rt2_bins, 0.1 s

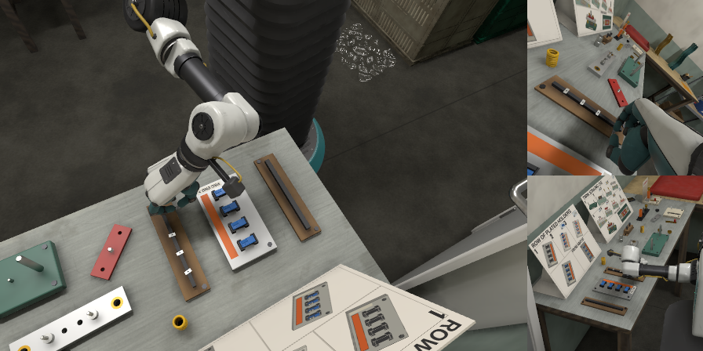R 333 -557 32, 0 -1 -100, -18 -98 1, 0, tips 18 35 106, 19 55 108, 7 44 69, -10 41 61, -22 40 55. Base. Camera 625 -629 684, -33 35 -88, 62 78 8

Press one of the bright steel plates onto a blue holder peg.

0 130 145 130 129 127 121 254 128 128 128 128 128 128 128 128 128 128 128 128 128 128 128 128 128 128
